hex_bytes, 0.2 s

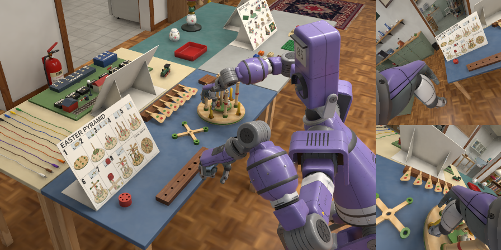R 98 1053 1653, -5 100 0, -60 -3 80, 38, tips 15 10 125, 15 83 126, 7 43 74, -10 40 65. L 76 825 886, 0 100 0, 97 0 -26, 24, tips 15 -19 124, 15 -75 126, 6 -43 74, -10 -40 66. Base. Camera 1167, 0 58 81, 100 0 0

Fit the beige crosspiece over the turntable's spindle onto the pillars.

A447C88BA8388B45D7995800800800800800800800800800800800800800800800800800800BF6800800800800800800800800800800800800800800800
